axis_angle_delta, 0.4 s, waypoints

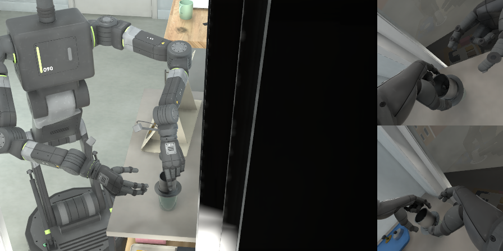R 614 99 168, 6 94 -34, 100 -7 0, 77, tips 15 1 124, 24 92 125, 7 93 125, -10 40 67, -21 39 60. L 620 202 136, 0 0 -100, -97 24 0, 51, tips 15 -1 124, 15 -91 126, 6 -44 73, -10 -40 65, -22 -40 57. Base. Camera 1769 -350 1311, -70 38 -60, 46 89 3

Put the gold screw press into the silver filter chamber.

right position: 0.0 0.0 0.0; gripper: 7.7; thumb: 0.0 0.0 0.0; index: 0.0 -0.1 0.0; middle: 0.0 0.0 0.0; ring: 0.0 0.0 -0.1; little: 0.0 0.1 -0.1
left position: 0.0 0.0 1.9; gripper: 5.0; thumb: 0.0 -0.2 0.0; index: 0.0 -0.1 0.0; middle: 0.0 0.0 0.0; ring: 0.0 0.0 0.1; little: 0.1 0.1 0.2
base: 0.0 0.0 0.0
